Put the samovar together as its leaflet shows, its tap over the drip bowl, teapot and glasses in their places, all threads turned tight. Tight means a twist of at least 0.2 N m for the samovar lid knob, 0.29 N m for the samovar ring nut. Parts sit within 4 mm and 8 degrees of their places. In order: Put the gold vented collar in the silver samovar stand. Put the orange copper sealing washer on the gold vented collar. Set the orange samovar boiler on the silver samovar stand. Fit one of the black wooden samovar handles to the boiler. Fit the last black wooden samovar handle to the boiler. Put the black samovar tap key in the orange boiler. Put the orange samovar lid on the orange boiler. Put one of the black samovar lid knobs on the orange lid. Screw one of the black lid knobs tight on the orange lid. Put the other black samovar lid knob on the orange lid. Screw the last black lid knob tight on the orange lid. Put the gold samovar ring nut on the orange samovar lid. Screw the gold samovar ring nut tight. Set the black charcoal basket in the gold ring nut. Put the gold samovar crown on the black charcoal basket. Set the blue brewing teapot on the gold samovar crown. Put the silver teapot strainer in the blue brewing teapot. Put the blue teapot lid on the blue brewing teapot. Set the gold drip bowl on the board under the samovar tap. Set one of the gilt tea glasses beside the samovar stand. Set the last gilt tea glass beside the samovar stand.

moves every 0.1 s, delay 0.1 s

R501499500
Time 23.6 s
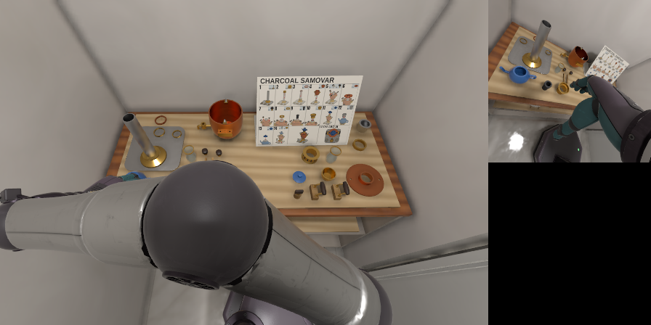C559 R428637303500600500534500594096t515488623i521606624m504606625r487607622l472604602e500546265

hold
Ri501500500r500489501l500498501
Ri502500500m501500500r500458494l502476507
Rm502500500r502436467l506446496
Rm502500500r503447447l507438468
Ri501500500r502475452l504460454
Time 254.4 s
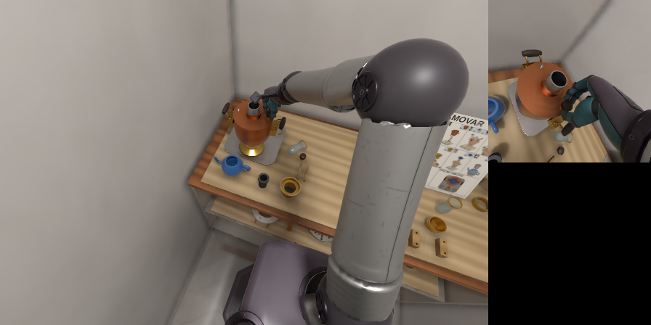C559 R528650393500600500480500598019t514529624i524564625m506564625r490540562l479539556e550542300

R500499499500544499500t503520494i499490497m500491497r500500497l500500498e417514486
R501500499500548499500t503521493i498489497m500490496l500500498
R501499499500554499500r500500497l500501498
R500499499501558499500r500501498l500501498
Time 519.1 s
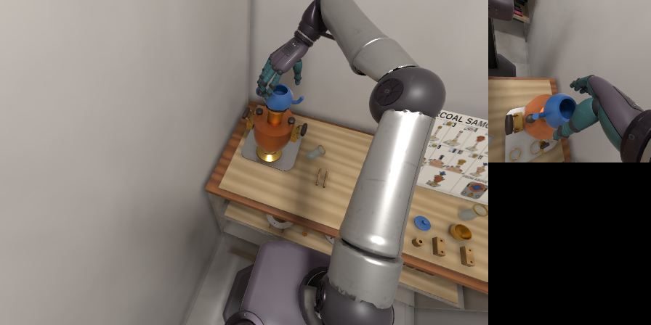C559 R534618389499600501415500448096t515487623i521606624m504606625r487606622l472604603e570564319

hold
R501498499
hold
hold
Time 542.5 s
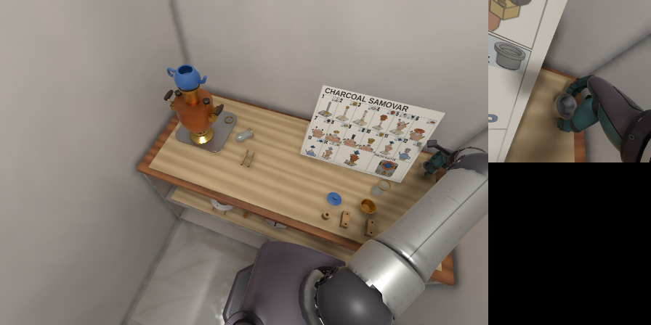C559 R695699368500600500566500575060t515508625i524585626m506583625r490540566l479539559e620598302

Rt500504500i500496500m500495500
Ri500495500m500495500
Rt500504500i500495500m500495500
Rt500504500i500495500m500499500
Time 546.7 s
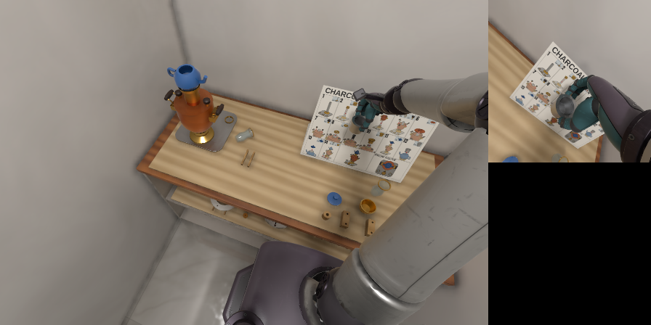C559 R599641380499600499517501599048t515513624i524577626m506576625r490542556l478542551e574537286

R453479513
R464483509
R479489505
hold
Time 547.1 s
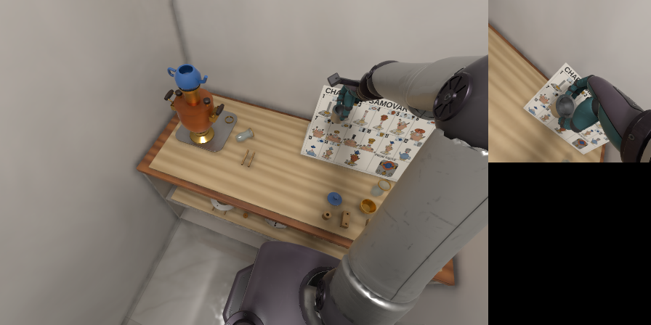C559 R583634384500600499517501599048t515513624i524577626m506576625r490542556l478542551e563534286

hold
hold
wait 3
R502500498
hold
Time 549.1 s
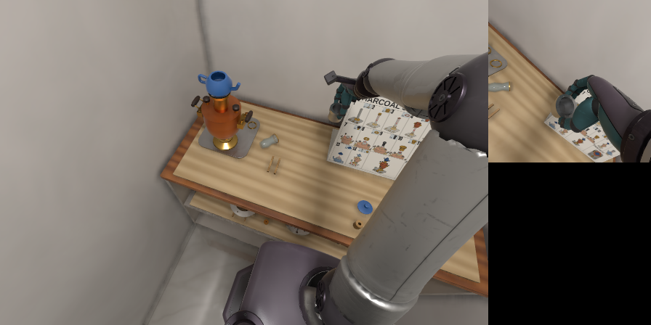C559 R582634385500600499516501599048t515513624i524577626m506576625r490542556l478542551e561534285

B497566500
B497562500
B497557500
B497549500
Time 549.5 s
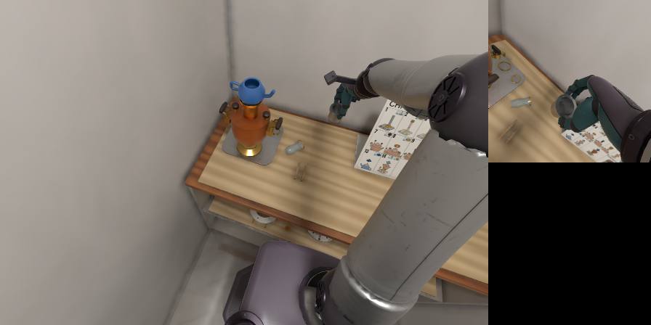C559 R582634385500600499516501599048t515513624i524577626m506576625r490542556l478542551e561534285

B498540499
B498529500
B499518500
hold
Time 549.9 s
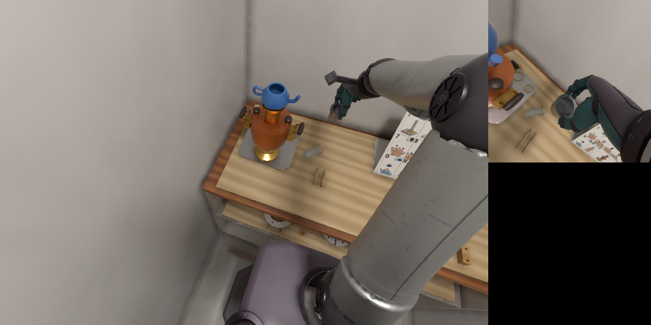C559 R583634384500600499517501599048t515513624i524577626m506576625r490542556l478542551e562534285

hold
hold
hold
hold
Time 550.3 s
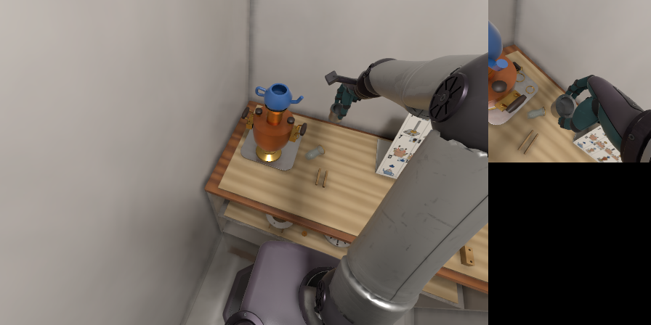C559 R582634384500600499517501599048t515513624i524577626m506576625r490542556l478542551e561534285

hold
hold
R500498499
R496490499
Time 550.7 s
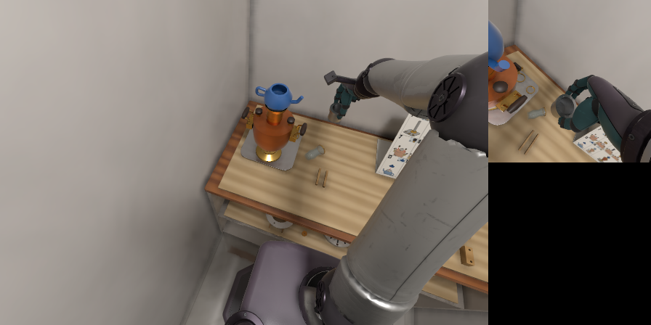C559 R582634385500600499516501599048t515513624i524577626m506576625r490542556l478542551e561534285

R490479500500499500500
R482464501500497500500
R474453503500495500500
R466443506500494500500
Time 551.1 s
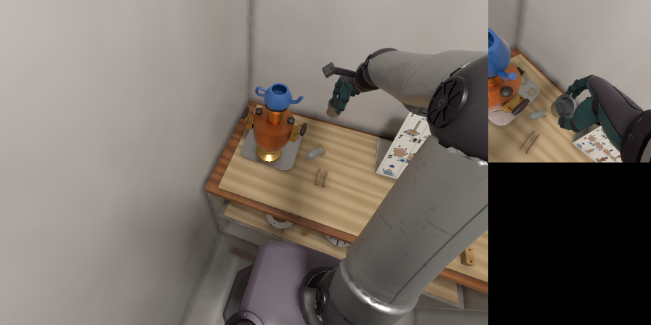C559 R578626385500600499515501599048t515513624i524577626m506576625r490542556l478542551e559533283

R458440508500493501500
R451442509500492501500
R445449510499491501500
R437462510499491500500
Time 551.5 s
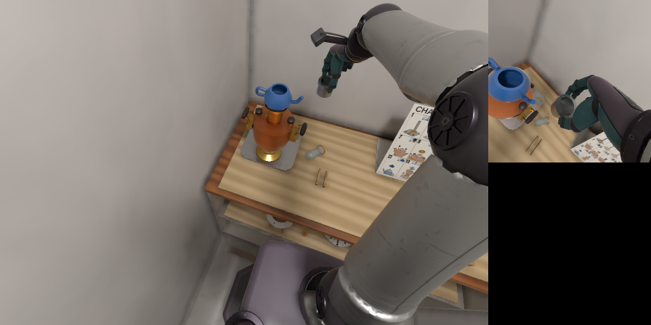C559 R564607388499600499506501600048t515513624i524577626m506576625r490542556l478542551e555530277

R432477510500491500500
R434496508500492500500
R442511506500494501500
R459522504500496501500
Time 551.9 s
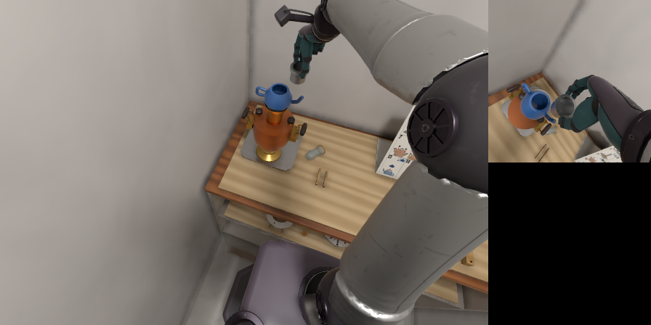C559 R542601391500600498496502600048t515513624i524577626m506576625r490542556l478542551e551531277

R475524502500497501500
R488517500
R496509499
hold
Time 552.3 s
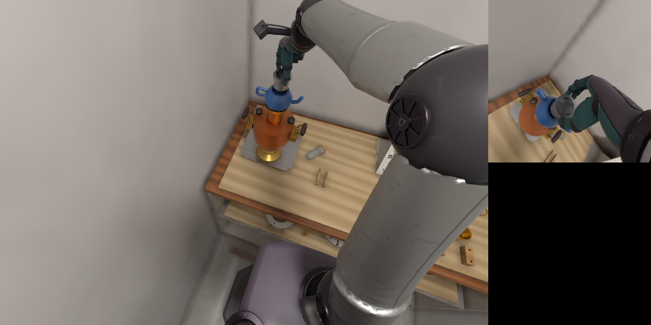C559 R533608392499600498493502600048t515513624i524577626m506576626r490542556l478542551e548532281

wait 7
R501498498
hold
hold
hold
hold
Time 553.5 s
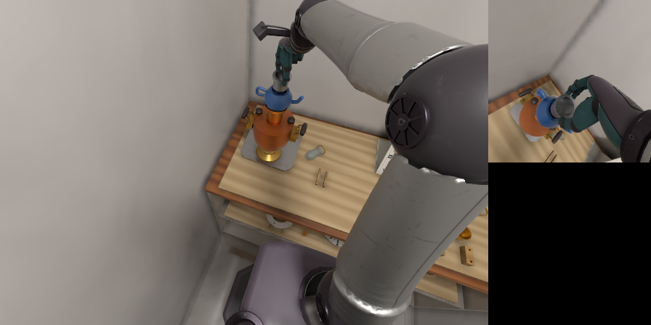C559 R533608392499600498493502600048t515513624i524577626m506576625r490542556l478542551e548532281

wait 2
R501503499501500499500
R500506498
R500509498
R500509498
R501511498
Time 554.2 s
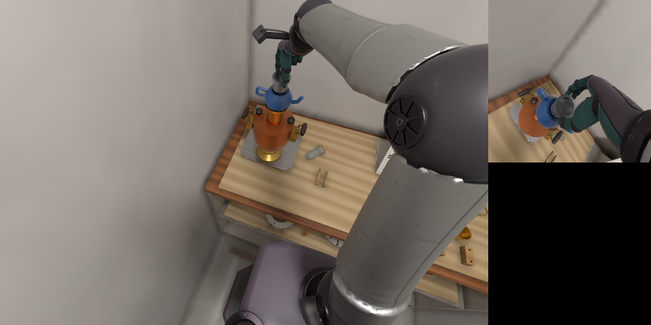C559 R533610392500600498493502600048t515513624i524577626m506576626r490542556l478542551e548532281

R501513498
R501516498
R501518498
R501516499
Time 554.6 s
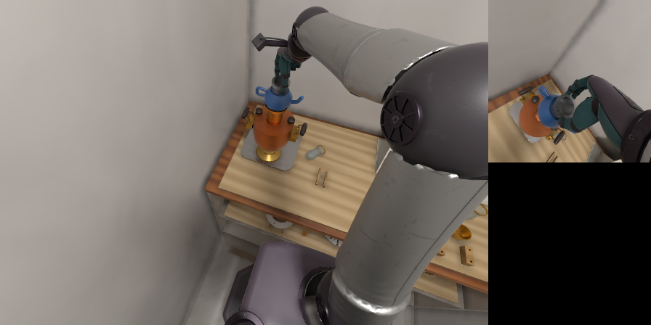C559 R533614392500600498493502600048t515513624i524577626m506576626r490542556l478542551e548533282

R501512499
hold
R500503498
hold
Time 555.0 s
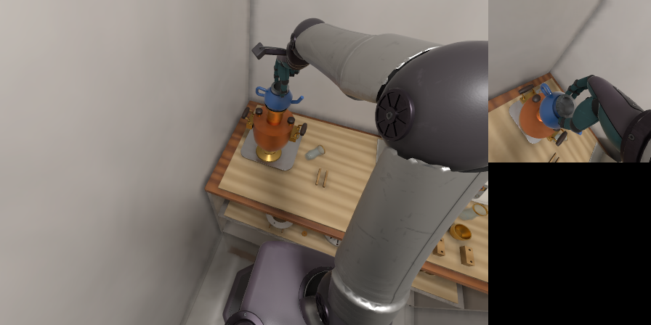C559 R533619392500600499493501600048t515513624i524577626m506576625r490542556l478542551e548533284

R500501498500500500500
hold
Rt502518498i499490498m500490497r500501500
hold
hold
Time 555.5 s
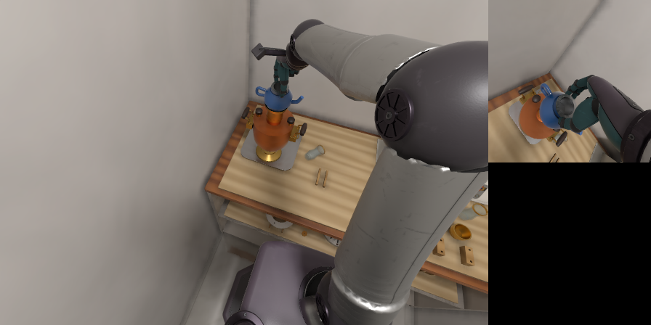C559 R533619393500600499493501600048t515513624i524577626m506576625r490542556l478542551e547533284

R501501497t501510499i500496499m500495499
Rt500501500i500501500m500500501r500499500
Rt500498500i500503500m500503500
Rt500496500i500504500m500504500
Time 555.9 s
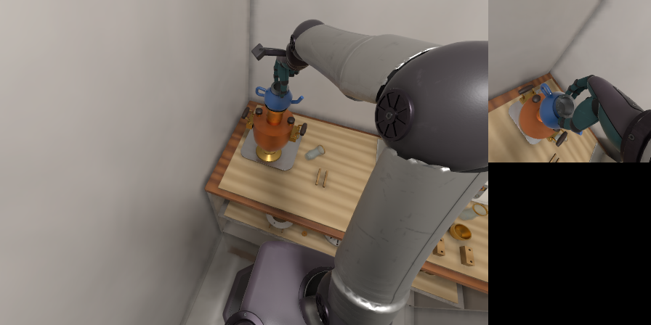C559 R533619392500600499493501600049t515513624i524577625m506576625r490543556l478542551e548533284

Rt500491500i500510500m500511500r500499502l500499501
Rt500491500i500511500m500512500l501498504
Rt500496500i500507500m500507500r500499506l500499503
Rt500501500i500501500l501498505
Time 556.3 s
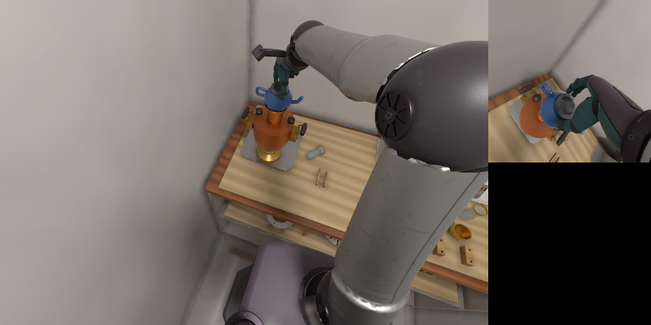C559 R533619392500600499493501600066t515505625i524587625m506586626r490541558l478541552e548533284

R500494499m500499500l500499503
R500487499r500500502l500500503
R500481499r500500502l500500502
R501478498r500500502
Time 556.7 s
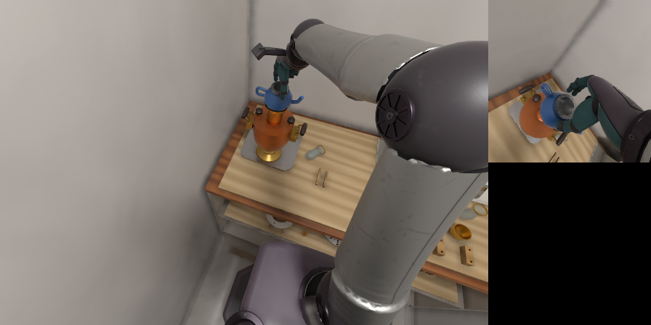C559 R533618392500600499493501600067t515506624i524588625m506588626r490540563l478540557e548533283

R501481498r500500502
Rr500500502l500500501
hold
R501498499
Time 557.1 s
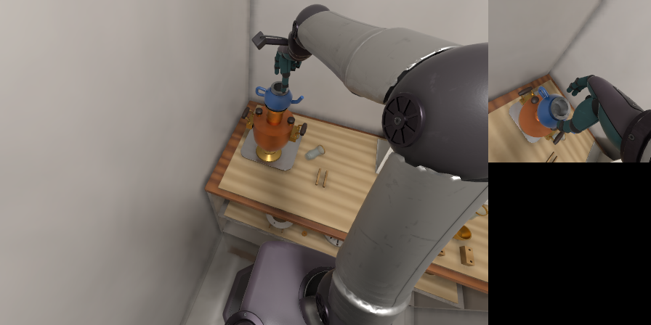C559 R533612392500600499493501600067t515506625i524588625m506588626r490540565l478540558e548532282

hold
Rl501499501
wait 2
R510495496t500511500i500488500m500488500
R522491492
R540490485500501500500t500511500i500489500m500488500
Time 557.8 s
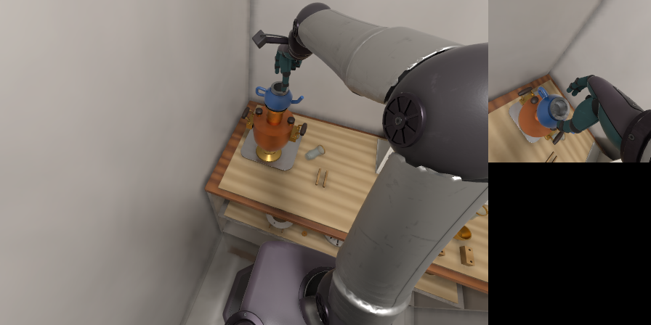C559 R533611392500600499493501600063t515507625i524586626m506586626r490540566l479539560e548532281

R555494479t500510500i500495500
R565504474500502500500t500503500i500494500m500494500
R569515471500503500500t500503500
R568526468500503500500i500498500m500498500
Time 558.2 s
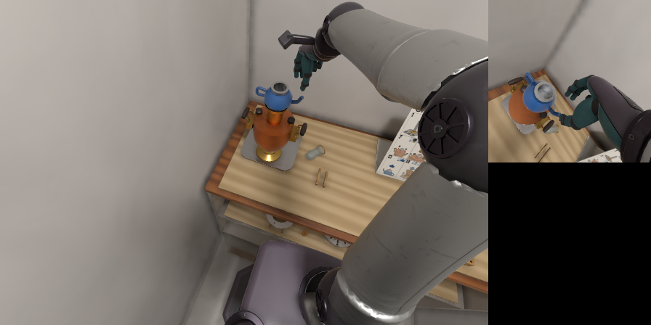C559 R549610387500600499494501600038t515520625i524574626m506574626r490540566l479539560e553530276

R566533466500503500500t500508498i499496499m500496498r500500499l500500499
R564537464501503500500t500503499i499498499m500498499r499500500
R562540463501504500500t500501500i499500500m500501500l500501500
R561542462500504500500i500502501m500502501r500500501l500500501
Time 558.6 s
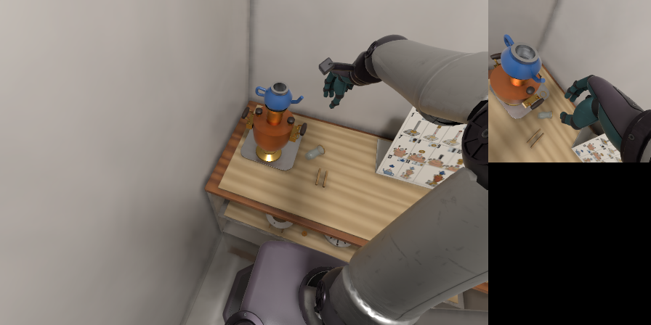C559 R572620377500600499497501600029t516525624i523569625m506569624r490540565l479539559e559529272

R560543461500504500500
R559542461500504500500
R558542460500504500500
R558542460500504500500e538509500
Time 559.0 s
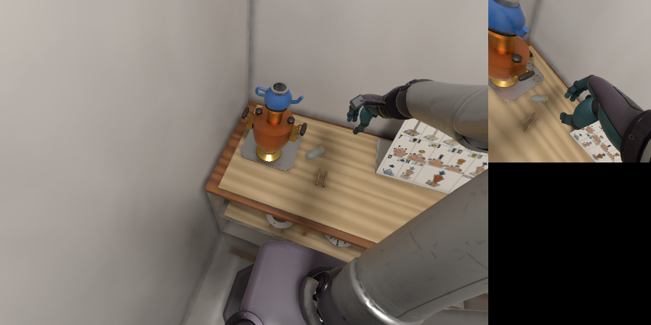C559 R592634365499600499502501600033t515523624i523571626m506571625r490540566l479539560e568530272

R558542459500504500500e543512499
R559542460500504499500
R558542460501504499500
R558542460501504499500
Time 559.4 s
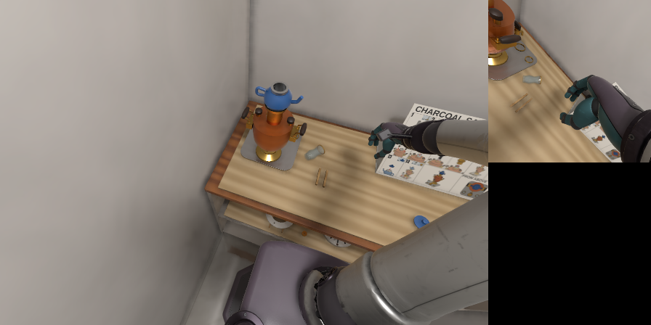C559 R612649352499600499507501600033t515523624i523571626m506571625r490540566l479539560e582534272

R558542460501504500500
R558542460500504500500
R557542460500504500500
R557542460e547534482
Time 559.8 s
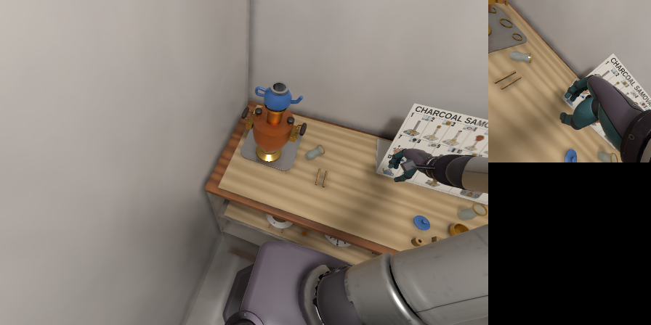C559 R631663339499600500512500599033t515523624i523571626m506571625r490540566l479539560e601542267

R557543461500503499500e544537482
R557544461500503499500e541539483
R555544461500503499500e539541483
R551542463501503500500e534540485
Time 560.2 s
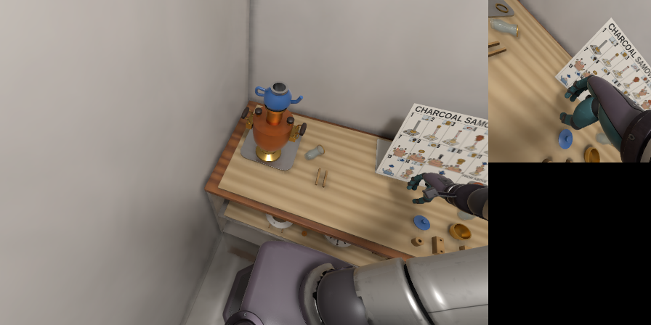C559 R651678327499600500515500599033t515523624i523571626m506571625r490540566l479539560e616554261

R545539467e530539487
R535533474
R525527482500501499500
R514517489
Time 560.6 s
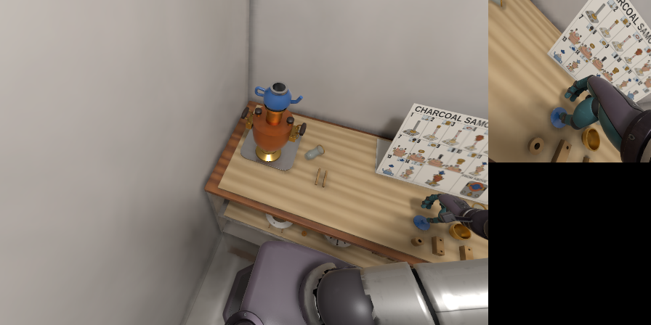C559 R667692316499600501518500598033t515523624i523571626m506571625r490540566l479539560e626568257

hold
hold
hold
hold
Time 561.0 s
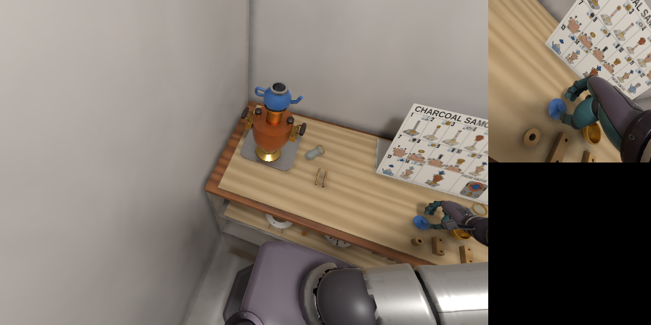C559 R671696313499600500518500598033t515523624i523571626m506571625r490540566l479539560e629572256

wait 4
R498499501
R497499501
hold
hold
hold
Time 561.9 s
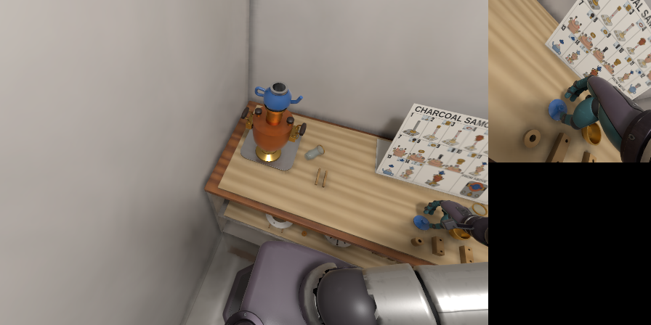C559 R671696314500600500519500598033t515523624i523571626m506571625r490540566l479539560e629572256

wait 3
R499503499
R500507498
R500512498
R500515499
R499515499
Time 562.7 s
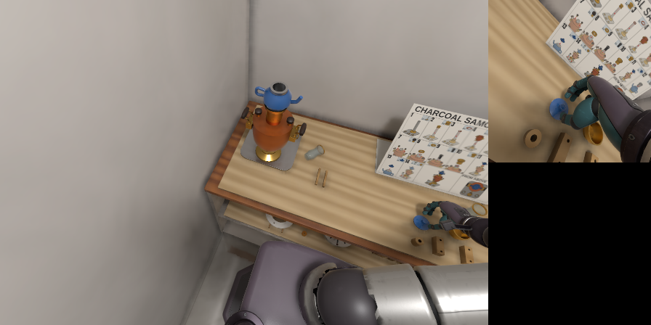C559 R671698313499600500519500598033t515523624i523571626m506571625r490540566l479539560e630574255

R499513499499501499500
R499508499
hold
R498501500500500500500
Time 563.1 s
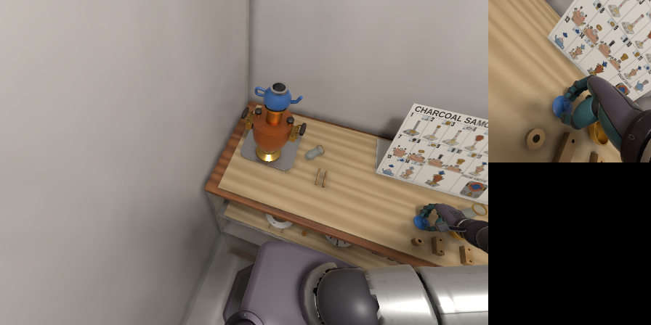C559 R671703313500600500519500598033t515523624i523571626m506571625r490540566l479539560e632577255

hold
hold
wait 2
Rt500505500i500493500m500495500
hold
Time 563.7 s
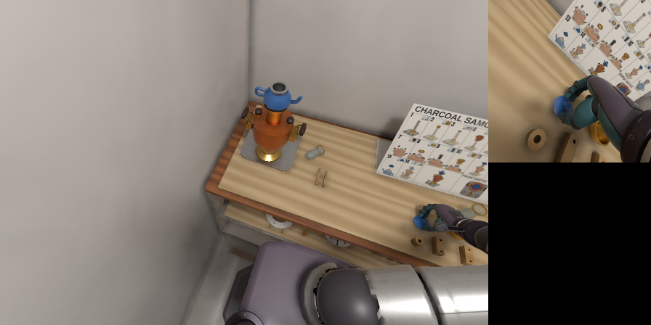C559 R671703313500600500519500598033t515523624i523571626m506571625r490540566l479539560e632578255

Rt500505500i500493500m500495500
Rt500504500i500493499m500495500
Rt500504500i500493500m500495500
Rt500504500i500494500m500495500
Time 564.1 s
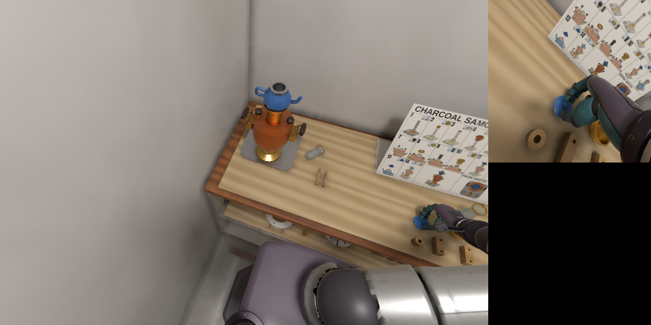C559 R671703313500600500519500598019t516529624i523562626m506564625r490540566l479539560e632578255

Rt499504500i500495500m500495500
Rt499504500i500495500m500495500
Rt500499500i500498499m500495500
Rt500502499i500497499m500499499
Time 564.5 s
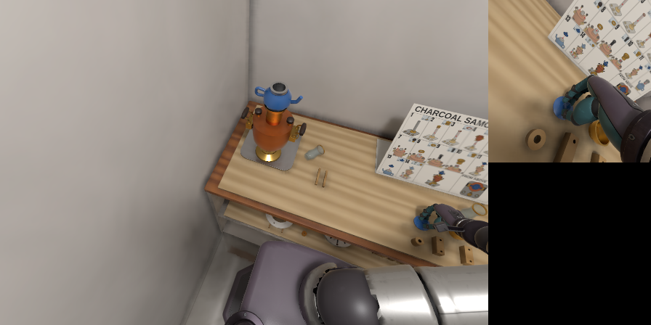C559 R671703313500600500519500598012t515531625i524557626m506559626r490540566l479539560e632578255

Rt501508498i499495498m500498498r500500499l500500499
Rt501515496i499494498m500496498r500500497l501500497
Rt502517495i498492497m499494497
Rm499493497r500500497
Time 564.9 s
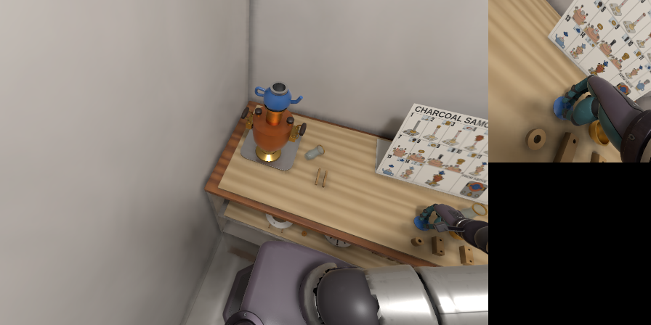C559 R671703313500600500519500598010t515532624i524556626m507558625r490540565l479539558e632578255

R499496500i498492497r500500497l501500497
R499492500r500500497
R499487500r500500497
R499485499r500500497l500500498
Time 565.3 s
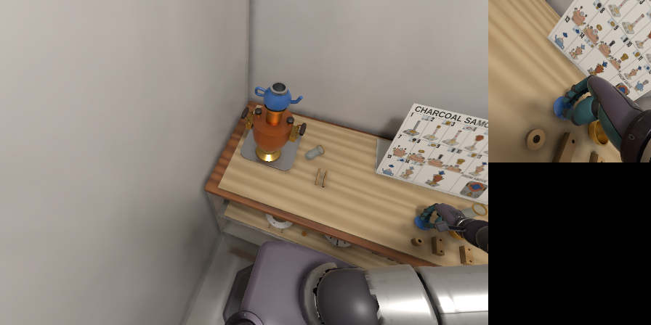C559 R671702313500600500519500598009t515533624i524556626m506558625r490540561l479539555e632577255

R499486499
Rr500501497l500501498
hold
hold
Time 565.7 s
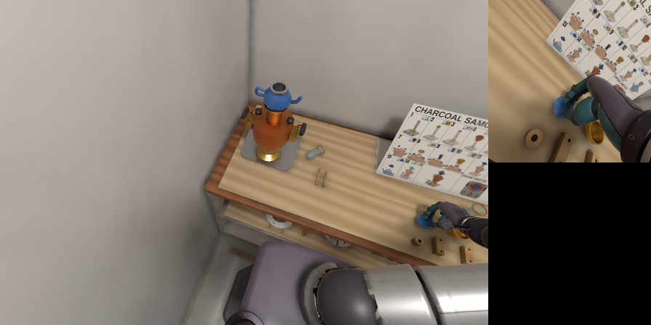C559 R671698313500600500519500598009t515533624i524556626m506558625r491540558l479539553e630574255

Rr499501499l500501499
hold
hold
Rt501514495r500501499l500501499
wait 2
R494489502
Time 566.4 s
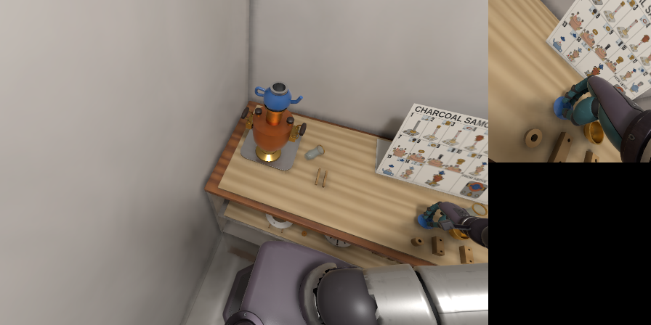C559 R671698313500600500519500598009t515533624i524556626m506558625r490542556l478541551e630574256

R487479506500499500500
R476465513500498500500
R467457519500496500500t502512497m500494498r500501499
R459450525500495500500t501509498i499494498m501495498
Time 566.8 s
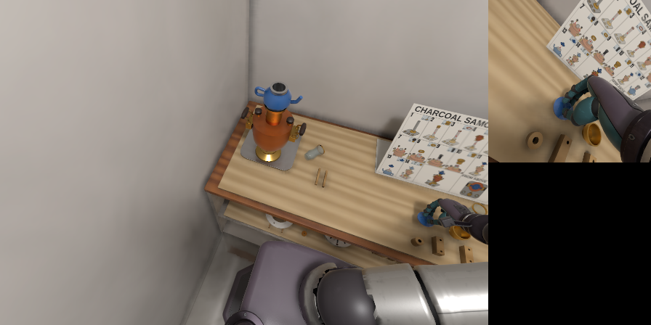C559 R668693315500600500519500598008t515534624i524556625m506558625r490542556l478542551e627569256

R453447530500494500500e461454517
R450446532500493500500t501511497m500494498e456455519
R448446534500492500500t502513496i498493498m499494497e453457520
R448446534500491501500t502515496m499493497e451461518
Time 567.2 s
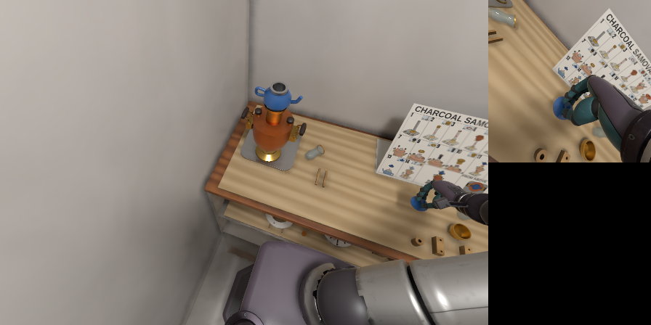C559 R653676324500600500512500599009t515533624i524555625m507558625r490543556l478542551e615553260

R448447534500490501500e450465515
R447447533500489501500t502513496e450469512
R447447533500489500500t501511496i498493497m500494497e450472508
R447447532500489500500t501509497i498494498m500495498e452475505
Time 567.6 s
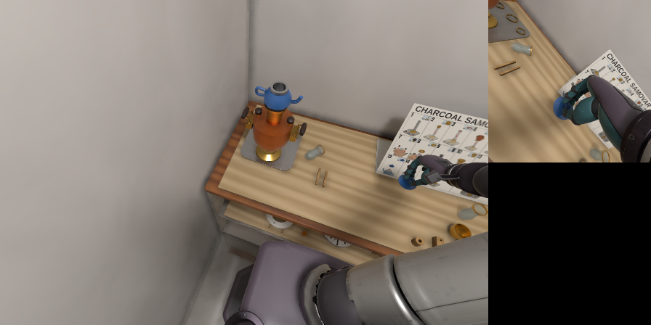C559 R636658336500600500501500600008t515534624i524555626m506558625r490543556l478542551e598541265

R448447532500489500500e454479502
R448446531500488501500e457482499
R448445530500488501500
R448444527501488501500
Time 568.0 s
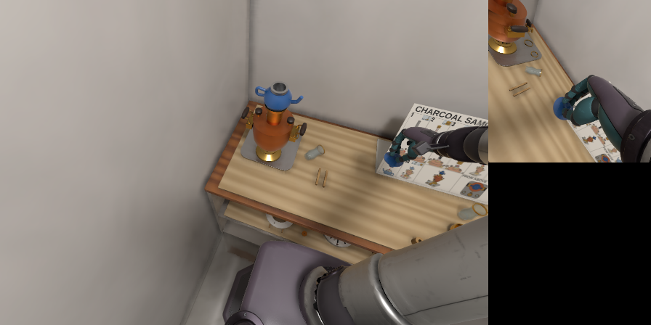C559 R618640347500600499488501599009t515533624i524555626m506558625r490543556l478542551e583533266

R447445526501488500500
R446446524500488500500
R444448524500488500500t501511497
R440452525500488500500
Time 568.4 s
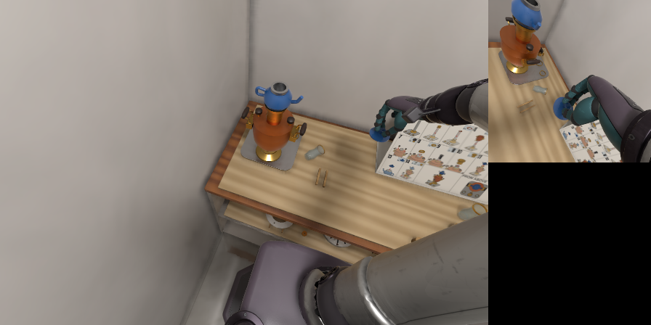C559 R601622356500600500474500597009t515533624i524555626m506558625r490543556l478542551e571529263

R437458527500488501500
R434467530500489501500
R432476533500490501500
R431485535500490500500
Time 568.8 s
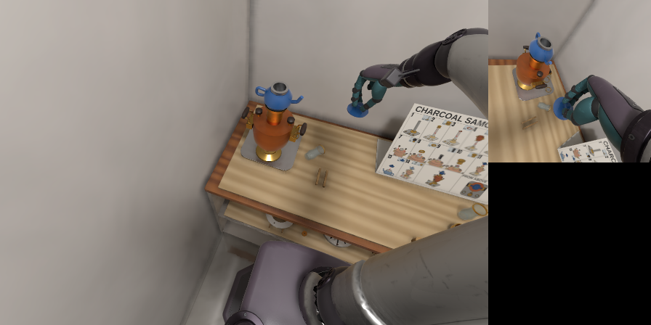C559 R580607365500600500461500592009t515533624i524555626m506558625r490543556l478542551e565528262

R430492537501490500500
R430498539501491500500
R431503540501492501500
R436507538500494501500
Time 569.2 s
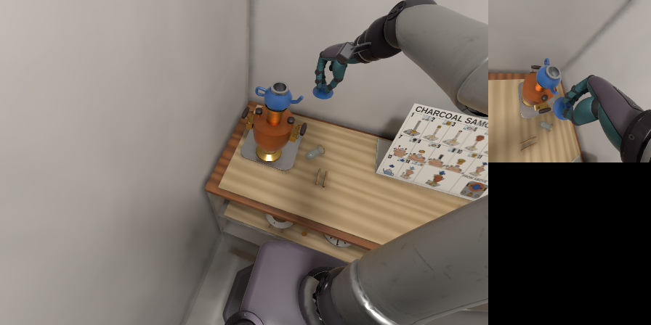C559 R556604377500600500451501587009t514533624i524555626m506558625r490543556l478542551e566529270

R444511533500495500500
R456513526501496500500t502513496i498492497m500493497
R469514518t502514496
R483510509t502513496
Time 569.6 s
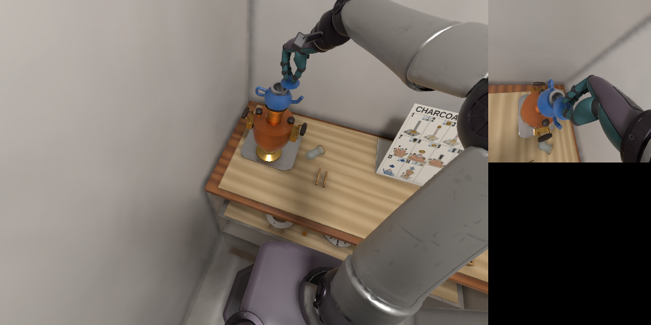C559 R536607389500600499445501584008t515533624i524555626m506558625r490543556l478542551e565534283

R493505503t502510497i499494497m500495497
hold
Ri499494498m500495498
Rt501510497
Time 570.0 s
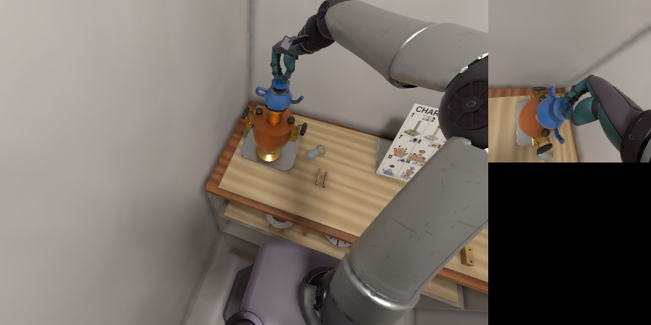C559 R532610392500600500444500583008t515533624i524555625m506558625r490543556l478542551e564535286

hold
hold
hold
hold
